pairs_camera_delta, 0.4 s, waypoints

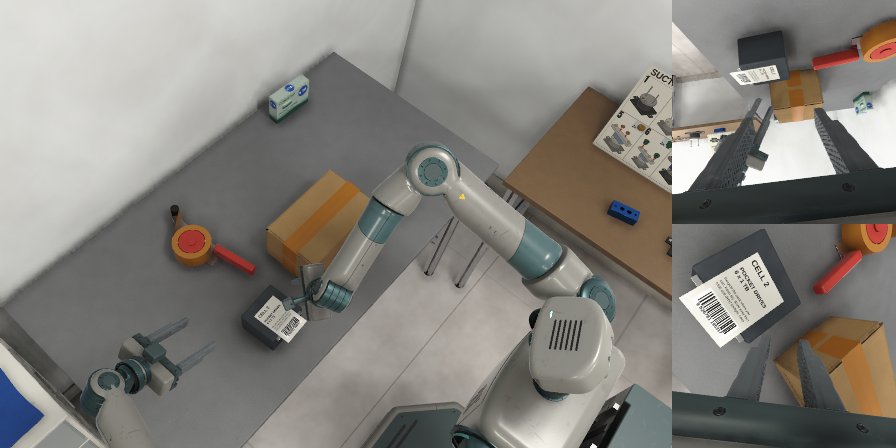R -97 170 1563, -35 8 93, -14 -99 3, 34. L -311 249 1369, 49 -27 83, -77 -58 27, 74. Base. Camera 1574, 8 -51 -86

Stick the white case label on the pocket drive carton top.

R: position x=+24 y=+81 z=-19 rotation rx=+20.0 ry=-15.8 rz=-19.1 grip=-3 | L: position x=+0 y=+0 z=+0 | base forward=+0 left=+0 turn_left=+0.0
